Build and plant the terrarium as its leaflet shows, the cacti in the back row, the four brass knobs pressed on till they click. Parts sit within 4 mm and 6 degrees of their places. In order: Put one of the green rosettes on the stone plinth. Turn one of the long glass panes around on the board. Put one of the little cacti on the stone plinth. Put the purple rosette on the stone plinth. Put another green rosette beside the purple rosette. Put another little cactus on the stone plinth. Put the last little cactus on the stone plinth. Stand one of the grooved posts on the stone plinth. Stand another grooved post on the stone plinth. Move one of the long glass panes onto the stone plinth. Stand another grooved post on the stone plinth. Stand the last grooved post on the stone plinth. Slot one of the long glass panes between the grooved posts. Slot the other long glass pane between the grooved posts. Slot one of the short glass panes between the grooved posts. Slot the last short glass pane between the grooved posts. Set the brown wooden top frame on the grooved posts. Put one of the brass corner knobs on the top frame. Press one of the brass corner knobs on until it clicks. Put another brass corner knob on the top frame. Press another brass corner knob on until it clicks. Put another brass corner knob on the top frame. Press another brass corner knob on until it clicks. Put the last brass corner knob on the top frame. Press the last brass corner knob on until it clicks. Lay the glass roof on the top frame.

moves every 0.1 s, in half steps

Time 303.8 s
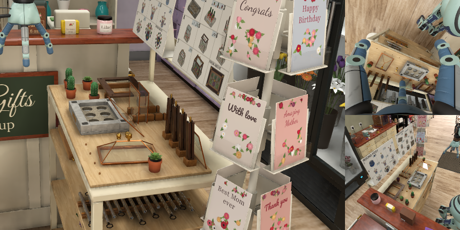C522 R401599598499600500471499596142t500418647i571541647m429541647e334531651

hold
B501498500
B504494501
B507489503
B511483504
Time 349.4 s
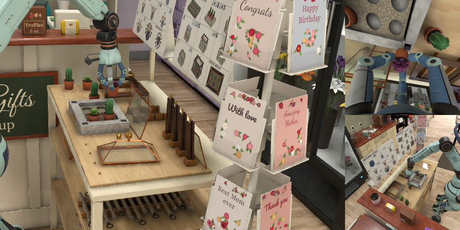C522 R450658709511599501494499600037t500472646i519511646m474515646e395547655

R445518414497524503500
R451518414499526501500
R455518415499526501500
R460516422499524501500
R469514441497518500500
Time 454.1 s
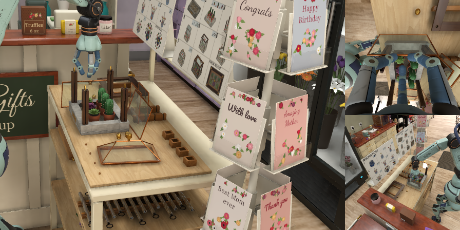C522 R429646708498600499599502485026t500479647i519511647m481510647e385539649

Rt500501500i499499500m501500500
hold
hold
hold
R500516500501500499500
R499534501
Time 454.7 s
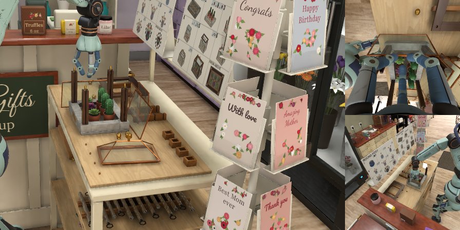C522 R429647708498600499599502485024t500480647i517510647m483510647e385539649

R498540506
R495538509
R491526519
R486516528500500497500
R485504532
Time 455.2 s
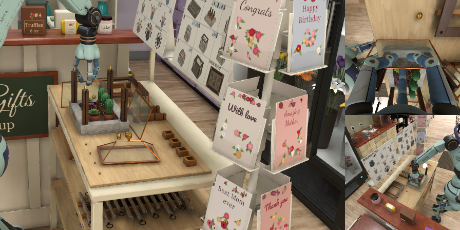C522 R427655712499600499599501485024t500480647i517510647m482510647e387542654

R486496531501500499500
R491496519
hold
hold
hold
hold
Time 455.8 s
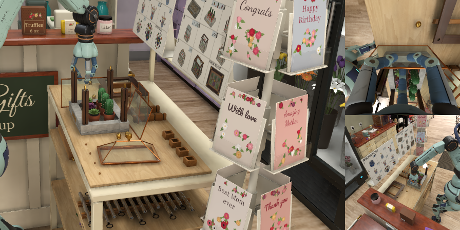C522 R425655716500600500599500485024t500480647i517509647m482510647e387543656

Rt500506500i495498500m504497500
hold
Rt500506500i495498500m505497500
Rt500506500i495497500m505497500
Rt500506500i495497500m505497500
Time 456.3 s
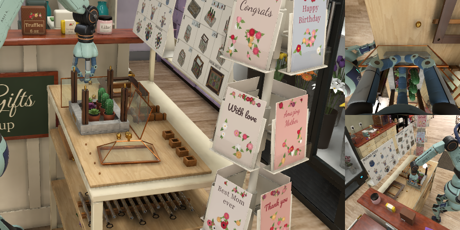C522 R425655716500600500599500485009t500488647i511507647m488507647e387543656

Rt500506500i495497500m505497500
Rt500506500i495497500m505497500
Rt500505499i495497499m501500499
Rt500506496i493496495m508495495
Rt500515491i483490487m520489487
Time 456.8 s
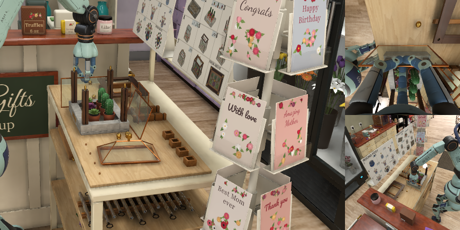C522 R425655716500600500599500485001t500493647i506504646m490506647e387543656

Rt500522485i474485478m529483477
Rt500523484i473484476m530482475
Rt500523484
hold
hold
R500478500
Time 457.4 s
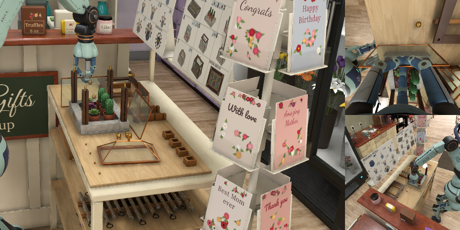C522 R425655716500600500599500485000t500494646i505503645m491505647e387543656

R500456500
R500430500
R500408500
R500396500
R500394500
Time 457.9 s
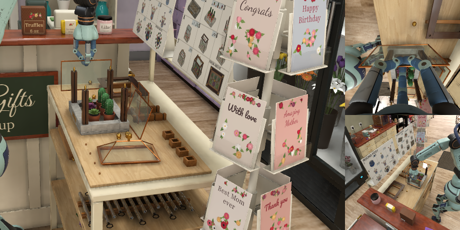C522 R425635716500600500599500485000t500494646i505503645m491505647e382538649

R500394500
R503396500500498500500
R511406491500486500500
R520424483499474499500
R527446478499466499500
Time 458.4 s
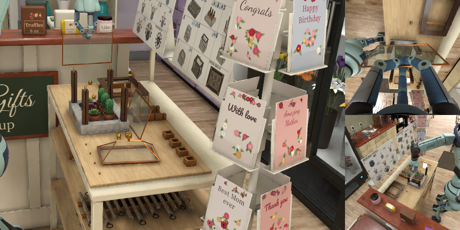C522 R427609714501600500600499494000t500494646i506503645m492505647e378535643

R527466478499464499500
R526478477499464499500
R527484476499464499500
R527488476499462499500
R527490476499464499500
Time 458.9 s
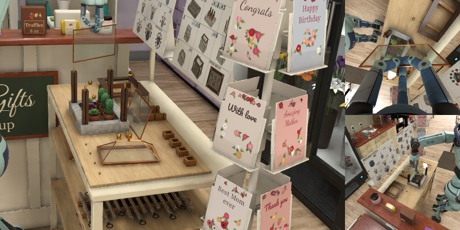C522 R434603708501600500596499529000t500494646i506503645m492505647e379535641

R527492476499464499500
R526494477499464499500
R526496477500464497500
R527500476500464497500
R527502476499464499500
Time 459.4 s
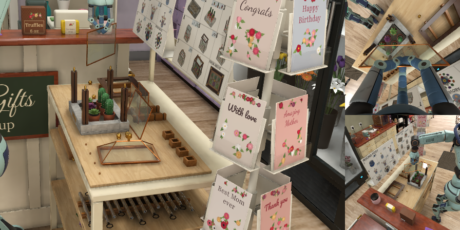C522 R442602701502600500581498559000t500494646i506503645m492505647e380535639

R527504476499462499500
R526506477500464497500
R526506477500464497500
R527508476500464500500
R527512476500464500500
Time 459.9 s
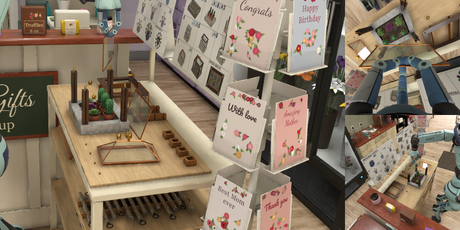C522 R449604695503600501555498583000t500494646i506503645m492505647e381535638

R526514477500464497500
R524512476500464497500
R526510477500464497500
R524510479499468499500
R517508483499476499500
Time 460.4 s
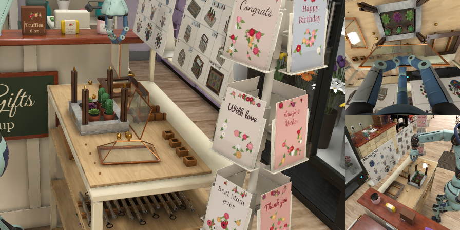C522 R456607689503600502525497597000t500494646i506503645m492505647e383535638

R512506489500484500500
hold
hold
hold
hold
hold
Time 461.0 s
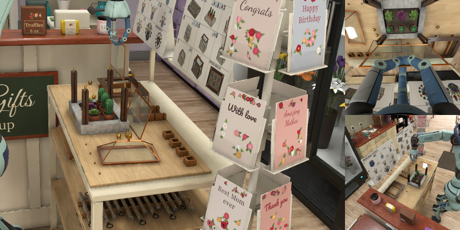C522 R457608687503600502518497598000t500494646i506503645m492505647e384536637

R503514497
R504528496501500499500
R504532496
R501526499
R500524500
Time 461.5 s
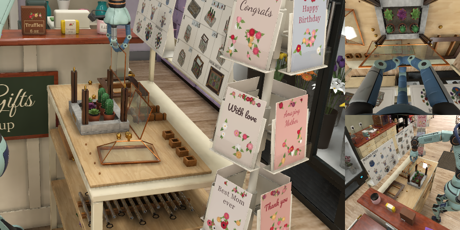C522 R458614687503600503518496598000t500494646i506503645m492505647e385536638

R500520500
R500512500
hold
hold
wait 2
R500516500
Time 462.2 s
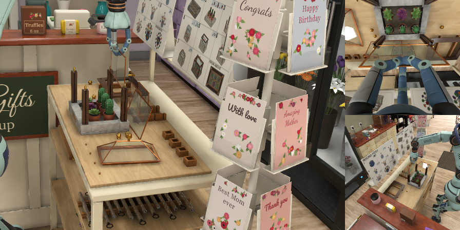C522 R458617687504600503518496598000t500494646i506503645m492505647e385536638

R500534500
R500552500
R499566499
R499570499
R500568500
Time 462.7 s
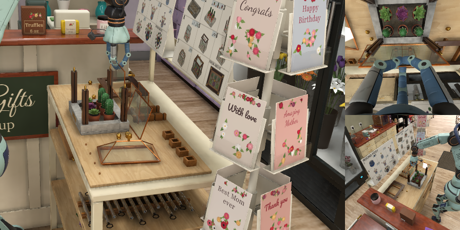C522 R458632687503600503518497598000t500494646i506503645m492505647e389538640

R500562500
R500552500
R499538499
R499524499
R500512500
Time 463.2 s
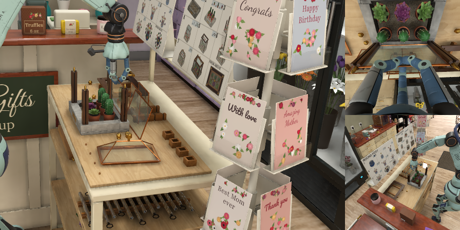C522 R458645687503600503518496598000t500494646i506503645m492505647e393541643

R500504500
hold
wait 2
Rt500512493i485492490m516490490
Rt500499500i499500500m501500500
Rt500498500i502501500m498501500
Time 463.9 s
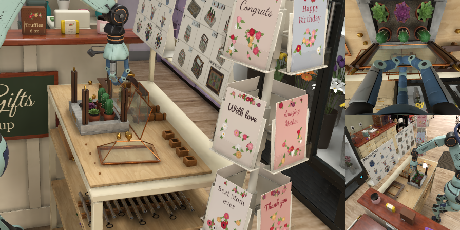C522 R458645687504600503518496598001t500493646i507504646m490507648e393541643

Rt500496500i503502500m497501500
R500502500t500491500i507504500m493503499
Rm493503499
Rt500494500m497501499
Ri503502500
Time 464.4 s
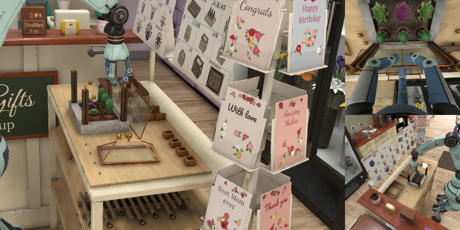C522 R458646687504600503518496598018t500483646i514508646m484509646e393541643

Rm501499500
hold
hold
R500484500t500497500i502502500m498501500
R501466499
R508452494
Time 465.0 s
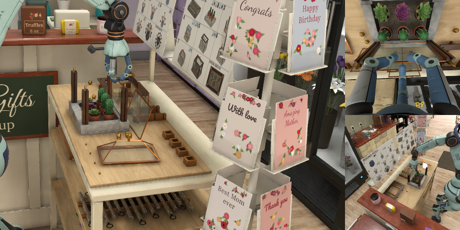C522 R458641687504600503518496598022t500480646i516510646m483510646e392540642

R521448489499500501500
R545464473497498503500
R568488459
R576514453497498503500
R574532456497496503500
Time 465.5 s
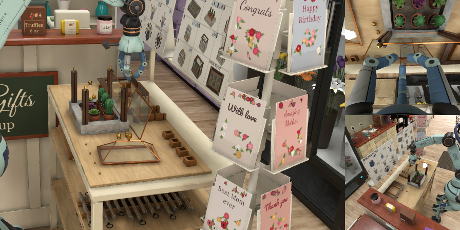C522 R473637678501600501517498599023t500480646i517510646m483510646e398543641

R563544462
R553546467497498500500
R537536476
R525524487
R512512492
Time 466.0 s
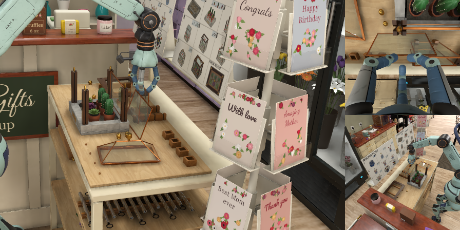C522 R484646671500600500515500599023t500480646i517510646m483510646e409551642

hold
hold
hold
hold
R497518500
R496538499499500499500
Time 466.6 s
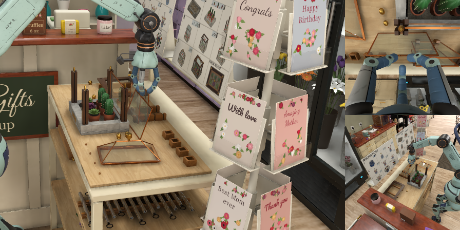C522 R484647671500600500515500599023t500480646i517510646m483510646e410551642

R493544496
R488538495499500501500
R483524493496500507500
R480508490495500514500
R481498491497500516500
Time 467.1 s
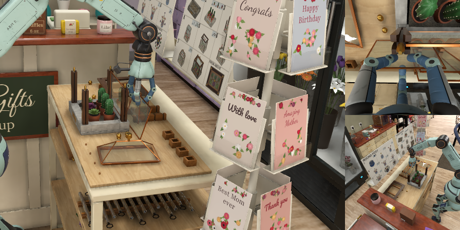C522 R480655669495600497515503599024t500480646i517510646m482510646e412553643

R485494492497500513500
R491496495
hold
R500498500499500501500
hold
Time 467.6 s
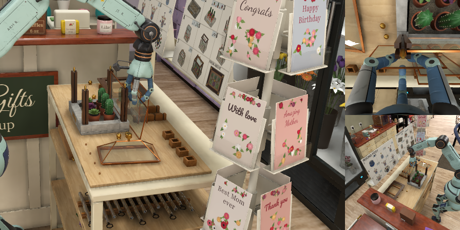C522 R478654668489599496515506599024t500480646i517510646m482510646e413554643

R500500500
hold
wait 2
Rt500504500i497498500m504498500
hold
Rt500504500i497498500m504498500
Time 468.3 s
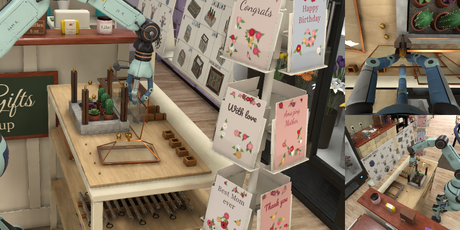C522 R478654668489599495515506599019t500483646i515509646m485509647e413554643

Rt500504500i497498500m504498500
Rt500504500i497498500m504498500
Rt500504500i497498500m504497500
Rt500504500i497498500m504497500
Rt500504500i497498500m505497500
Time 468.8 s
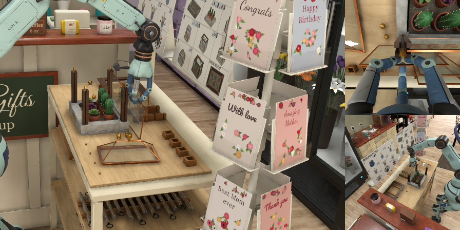C522 R478654668489599495515506599008t500489646i511507646m490506647e413554643

Rt500502500i496498500m501500499
Rt500499500i496498500m500500499
Ri496497500
Ri495497500
Rt500505498i494497497m507496497
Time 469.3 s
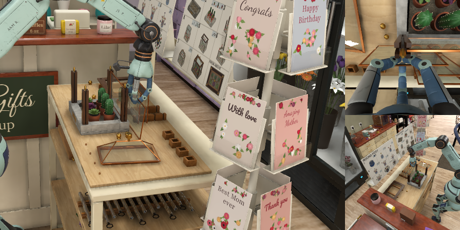C522 R478654668489599495515506599005t500489647i507503647m489506647e413554643

Rt500514493i484491488m518490489
Rt500521487i475486478m527485479
Rt500522486i473485476m529484476
hold
hold
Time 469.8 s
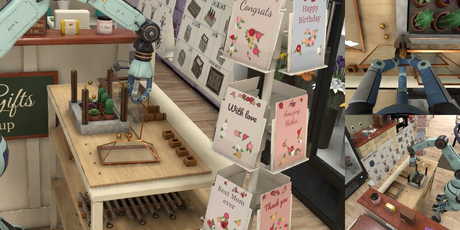C522 R478655668489599495515506599000t500493645i505502645m492505646e413554643

R500480500m528484477
R500456500
R500430500
R500408500
R500398500
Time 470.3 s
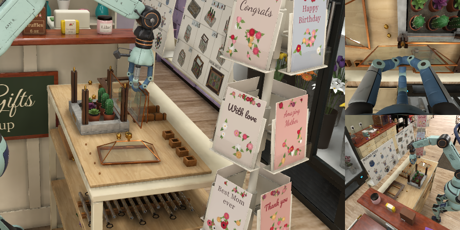C522 R478641668489599495515506599000t500493645i505502645m492505646e409550641

R499394501
R499394501
R494396500
R476402503500500500500
R454410507501500499500
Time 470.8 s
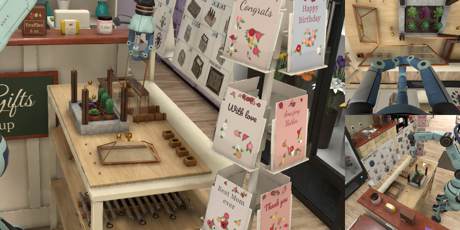C522 R476613668490599496515506599000t500493645i505502645m492505646e402545639

R427432510503500497500
R407454514503500497500
R399474515501500496500
R396488515501500496500
R396500515504500496500
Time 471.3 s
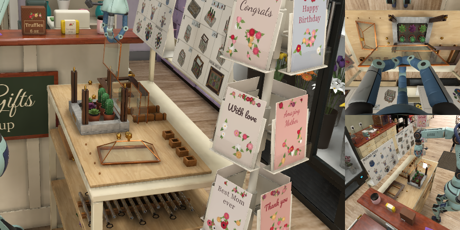C522 R452602672494600497515504599000t500493645i505502645m492505646e379533632

R396510515504500496500
R400520513501500496500
R412522513501500499500
R434518508501500499500
R455512506501500499500
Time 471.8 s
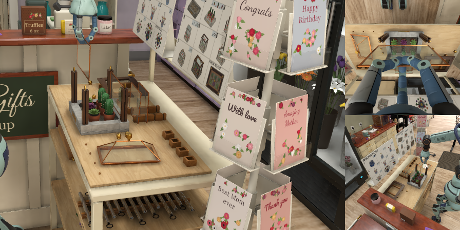C522 R428606675499600499515501599000t500493645i505502645m492505646e362529622

R479506503
hold
hold
R501498501
hold
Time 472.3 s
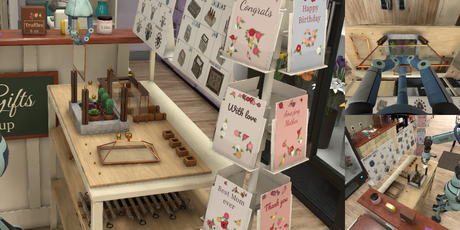C522 R425607675499600499515501599000t500493645i505502645m492505646e361529621

hold
hold
R500514497503502500500
R501530496504504498500
R501534496
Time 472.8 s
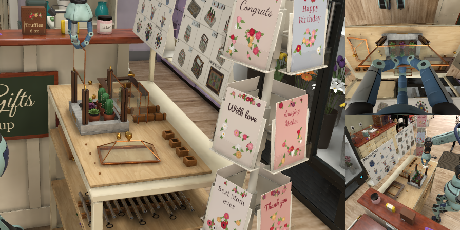C522 R425612675500600501517499599000t500493645i505502645m492505646e360529620

R500530500
R500528500501500499500
R500522500
R499512499
hold
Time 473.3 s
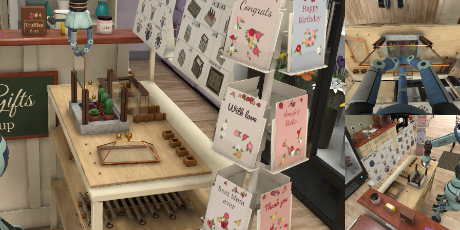C522 R425617675500600502517498599000t500493645i505502645m492505646e361529621

hold
hold
hold
R500516500
R500536500
R500554500
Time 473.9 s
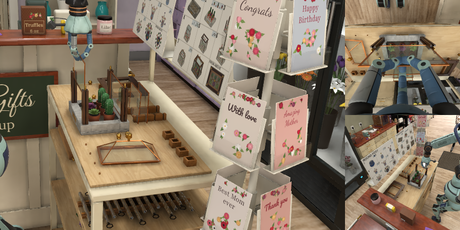C522 R425623675500600502517498599000t500493645i505502645m492505646e362529622

R500564500
R500568500
R500568500
R499562499
R499554499
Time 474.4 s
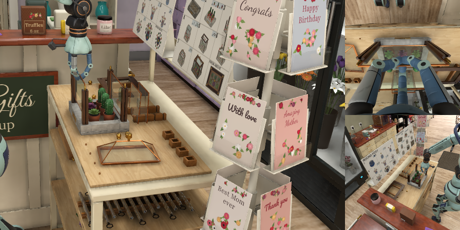C522 R425641675500600502517498599000t500493645i505502645m492505646e369530627

R500538500
R500524500
R500512500
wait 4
Rt500511494i485492490m515491490
Rt500499500i499500500m501500500
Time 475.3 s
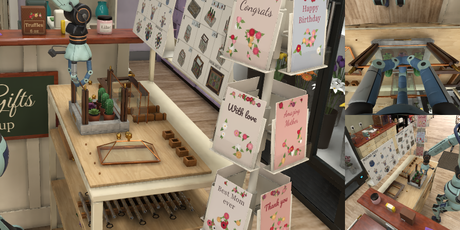C522 R425645675500600502517498599000t500493645i506502646m491505646e372531629

Rt500498500i502501500m498501500
Rt500496500i503502500m497502500
R500502500t500494500i507505500m495503500
Rt500494501i508505500m494503500
Rt500495501m497502500
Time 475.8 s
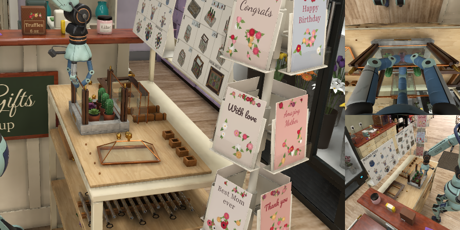C522 R425646675500600502517498599015t500485646i513507646m485509646e372531630

hold
hold
Rt500499500
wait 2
R500482500
R500462500
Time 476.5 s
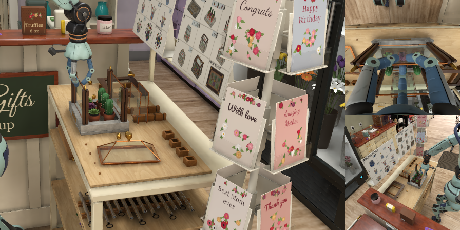C522 R425643675500600502517498599019t500483646i515508646m485509646e371531629

R503442500
R512434505
R541450517
R573474530
R590492537497500500500
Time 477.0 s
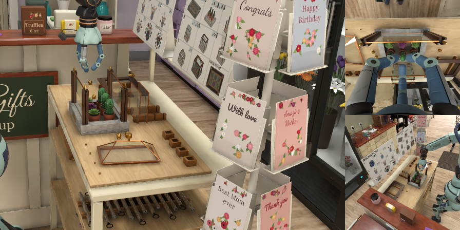C522 R436631679500600502517498599019t500483646i515508646m485509646e372531629

R594498538
R591504535
R590510534
R590518537
R587526537
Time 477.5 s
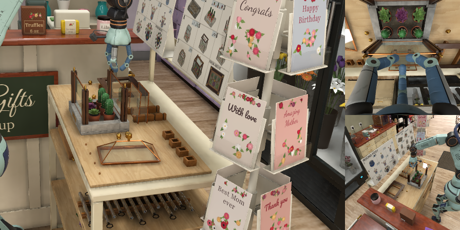C522 R460633689500600500517500599019t500483646i515508646m485509646e391540642

R587534534500498500500
R583538533
R577540531500500497500
R567538527
R544536517
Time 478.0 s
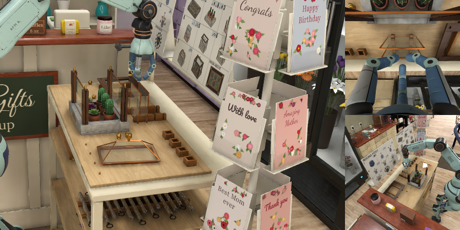C522 R481643697499600500516500599019t500483646i515508646m485509646e409555652

R520532507
R506518502
hold
hold
hold
hold
